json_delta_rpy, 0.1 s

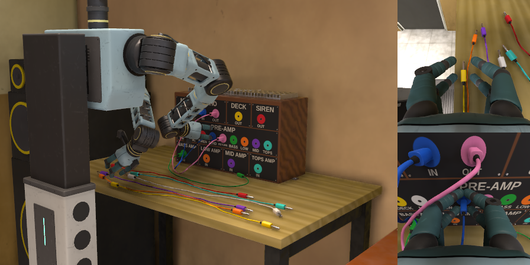R 577 18 157, 97 0 -22, 0 -100 0, 0, tips 19 -7 132, 19 7 132, -19 14 131, -19 -14 132. L 196 119 64, 2 78 -63, 100 -2 0, 24, tips 19 20 131, 19 -21 131, -19 -20 131, -19 20 131. Base. Camera -915 -1268 511, 73 66 -18, 67 -75 0

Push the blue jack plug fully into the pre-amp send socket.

{"right": {"thumb": {"thumb_x": 0.0, "thumb_y": 22.1, "thumb_z": -18.5}, "index": {"index_x": 0.0, "index_y": -31.8, "index_z": -32.5}, "middle": {"middle_x": 0.0, "middle_y": -34.1, "middle_z": -28.5}, "ring": {"ring_x": 0.0, "ring_y": 33.2, "ring_z": -28.4}}}
